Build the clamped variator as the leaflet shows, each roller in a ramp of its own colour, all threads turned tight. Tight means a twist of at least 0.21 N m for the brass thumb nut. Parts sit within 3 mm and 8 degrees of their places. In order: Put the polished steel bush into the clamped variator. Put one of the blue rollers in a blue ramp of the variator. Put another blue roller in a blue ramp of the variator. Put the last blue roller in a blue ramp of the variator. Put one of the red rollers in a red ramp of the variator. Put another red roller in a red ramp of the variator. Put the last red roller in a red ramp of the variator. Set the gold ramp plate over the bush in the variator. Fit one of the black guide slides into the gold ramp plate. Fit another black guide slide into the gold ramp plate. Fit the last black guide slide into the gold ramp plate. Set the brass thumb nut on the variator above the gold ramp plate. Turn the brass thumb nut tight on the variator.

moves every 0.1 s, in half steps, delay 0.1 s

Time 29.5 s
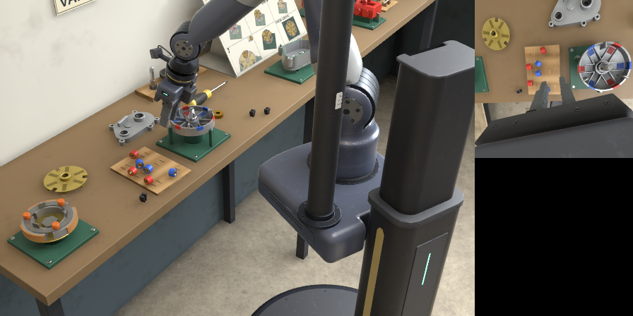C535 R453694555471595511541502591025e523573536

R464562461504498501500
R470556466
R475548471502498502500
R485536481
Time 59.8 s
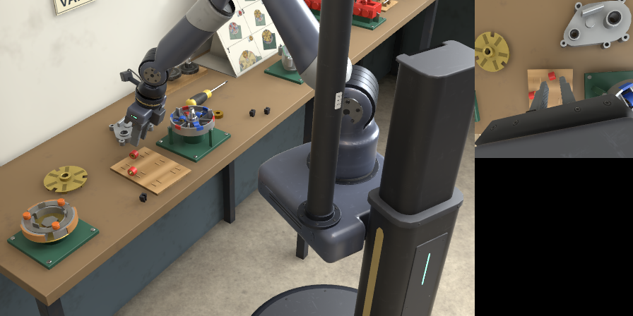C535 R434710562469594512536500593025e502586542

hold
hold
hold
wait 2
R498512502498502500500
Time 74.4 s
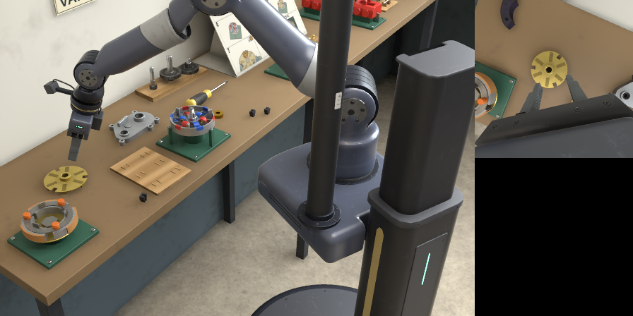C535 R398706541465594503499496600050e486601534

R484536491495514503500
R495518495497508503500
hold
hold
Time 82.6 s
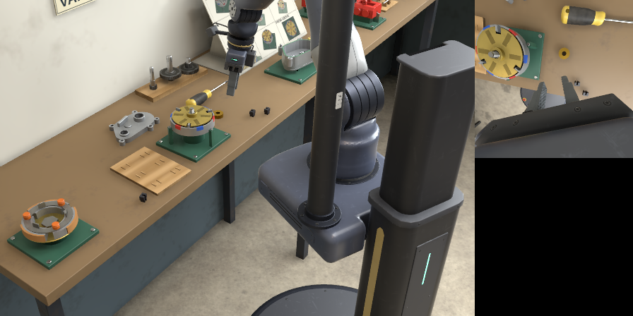C535 R498699608487599498523505597033e535576563

R554558539502530481500
R539556528501524485500
R524544517502516489500
R514532509503512493500
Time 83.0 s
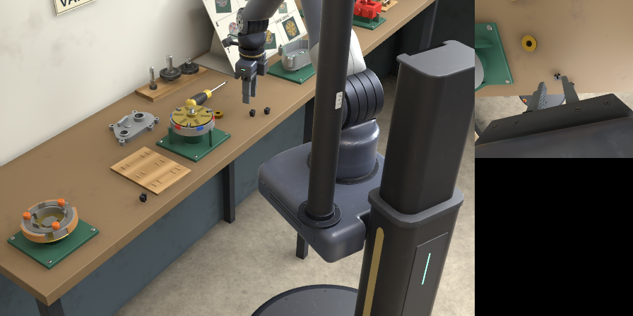C535 R507710615498600499540502592033e533581571

R507514503
hold
R502498500
hold
R500502498500500500495
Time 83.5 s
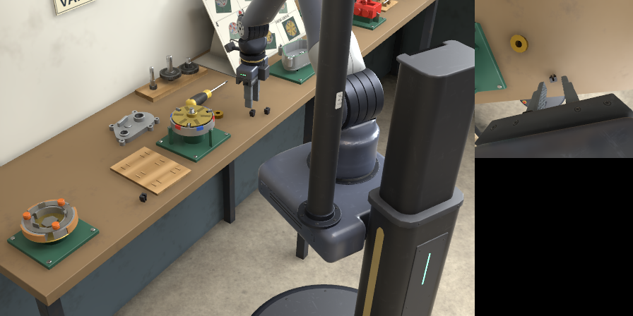C535 R508713615500600500543500590033e532583574

R501514496500502498500
R503524495500504498500
R503528497
R502524498500502500500
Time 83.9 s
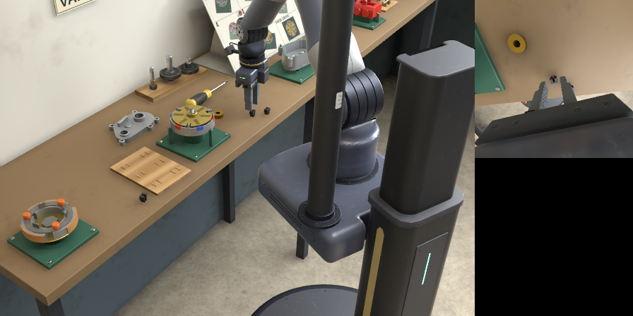C535 R508716615501600500545500589028e530586577

R502518498
R502512500
R502506500
hold
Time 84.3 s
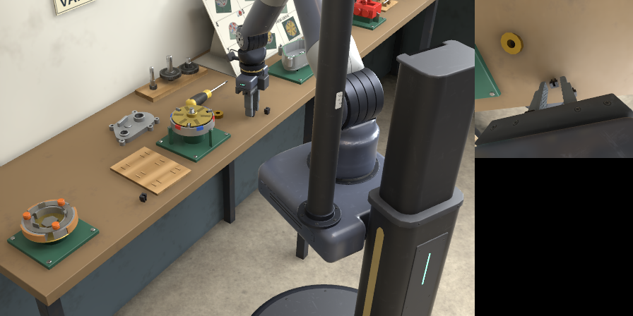C535 R508720615501600500546500589028e529588578

R500498498500500500472
hold
R502498500
hold
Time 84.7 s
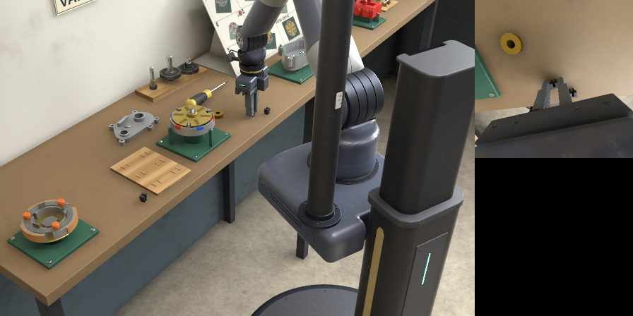C535 R508720615501600500546500589015e529588579

hold
hold
R500478498500500502500
R498454498503500503500
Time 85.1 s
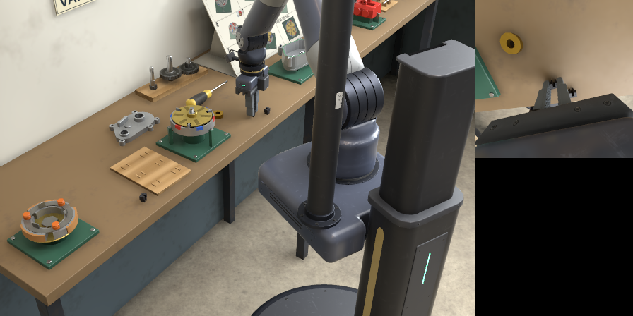C535 R508719615500600500546500589015e529587578

R489432496510502506500
R478420493517504511500
R464408488522506516500
R451404482523508521500
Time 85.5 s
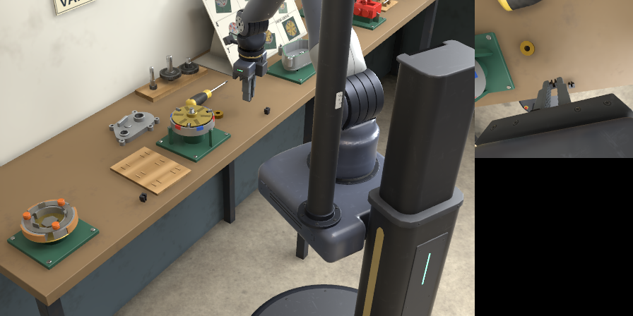C535 R503702613493599512548493587015e535576563

R430428473519508520500
R409456461510506518500
R399482453500506510500
R398494449490506502500
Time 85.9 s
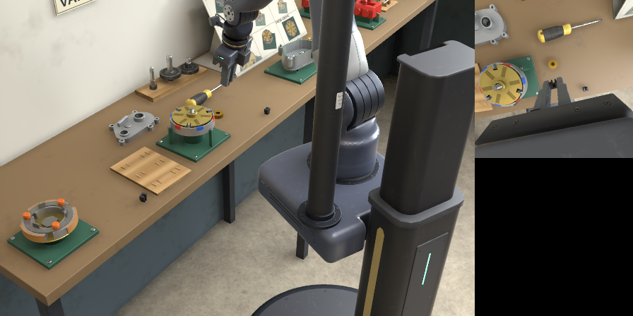C535 R485691606482596521554492584015e535572552

R402500446482506492500
R410502449478506484500
R424508456478506483500
R438512463480504484500
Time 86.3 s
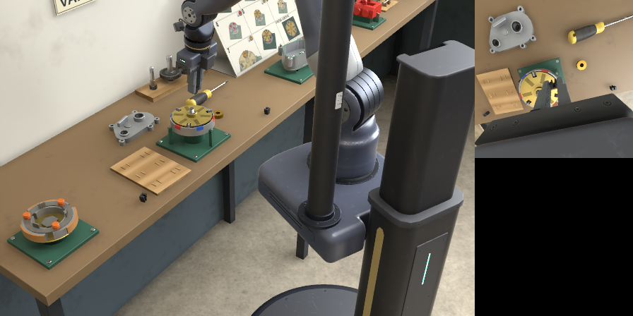C535 R465692595493599508558498582015e522577553

R459516474485504487500
R476518483490502490500
R490512492495502495500
hold
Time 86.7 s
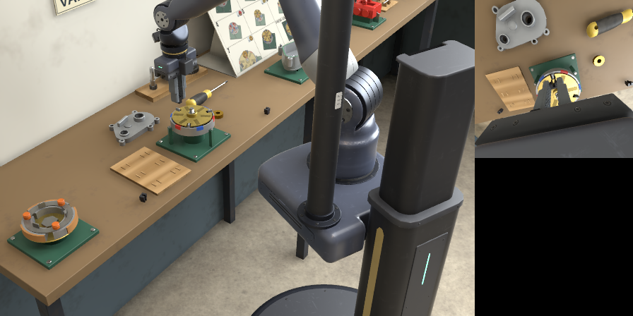C535 R459695590501600500559500581015e514582555

hold
hold
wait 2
R502504500
R502508500500498500500
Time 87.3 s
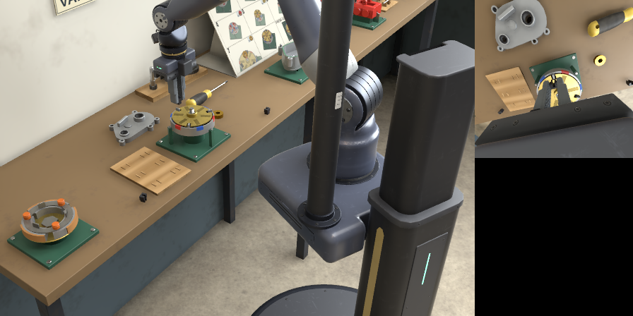C535 R459696590501600500559500580015e513582556

R500510500
R500510500
R502510500
R502510500
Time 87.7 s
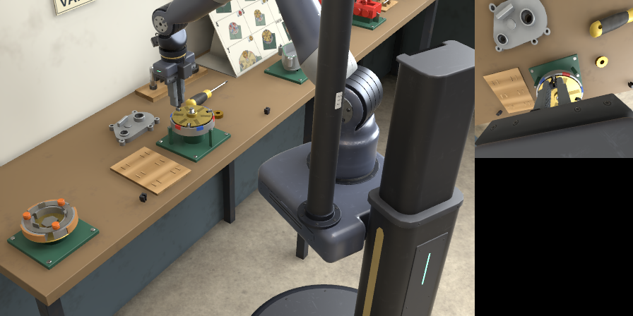C535 R458698590501600499559500581015e512584556

R502510502
R502510502
R502510500
R502510500
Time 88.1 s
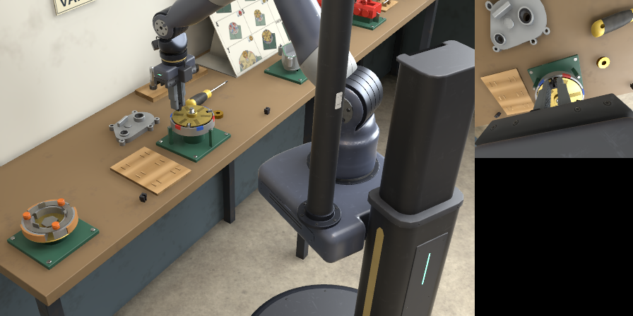C535 R459701591501600499559500581015e511585557

R502510500
hold
hold
hold
